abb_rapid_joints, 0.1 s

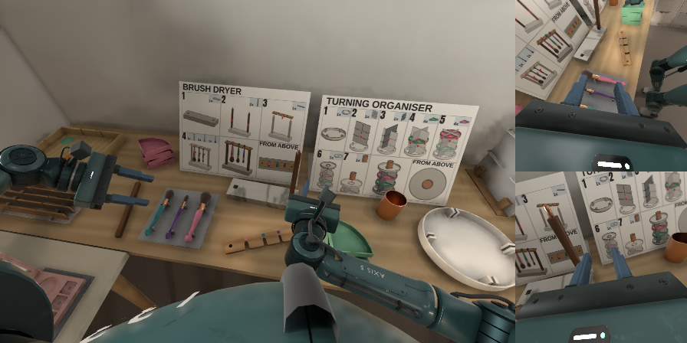R joints 33 23 -76 109 -39 -88 -97, 493 -74 138, 96 -16 -22, -15 -99 4, 37. L joints -29 76 14 106 128 -54 83, 393 330 170, 33 -75 -58, -94 -19 -28, 50. Torso joints 426. Base. Head 10 46. Camera 109 14 575, 69 12 -72, 17 -99 0
T_ROB_R: MoveAbsJ [33.3,22.8,-76.4,108.6,-39.4,-87.7,-97.1], vmax, fine, tool0;
T_ROB_R: g_MoveTo 36.9;
T_ROB_L: MoveAbsJ [-28.8,76.4,14.3,106.3,128.3,-54.1,82.6], vmax, fine, tool0;
T_ROB_L: g_MoveTo 49.9;
Set_torso [425.9];
Set_base [0.0,0.0,0.0];
Set_head [9.6,45.8];

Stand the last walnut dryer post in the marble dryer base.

T_ROB_R: MoveAbsJ [35.0,28.3,-69.1,116.0,-27.1,-91.2,-104.1], vmax, fine, tool0;
T_ROB_L: MoveAbsJ [-14.1,77.4,-1.4,97.7,129.6,-61.2,69.8], vmax, fine, tool0;
T_ROB_L: g_MoveTo 40.4;
Set_base [-0.1,0.0,0.0];
Set_head [9.4,45.7];
